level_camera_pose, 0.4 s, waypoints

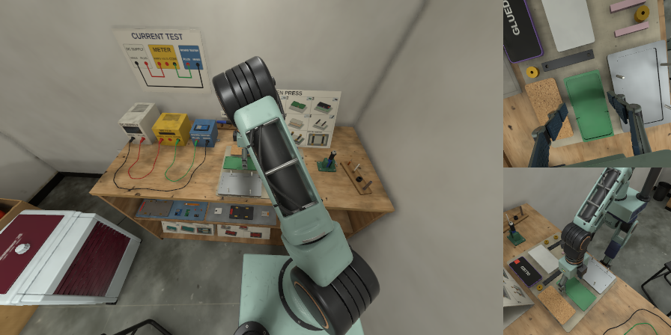R -30 633 569, 0 100 1, -6 1 -100, 91. Base. Camera 690, 0 78 63, 100 0 0
R493658392500600501494501400091 B500500500

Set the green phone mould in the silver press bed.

R493663392
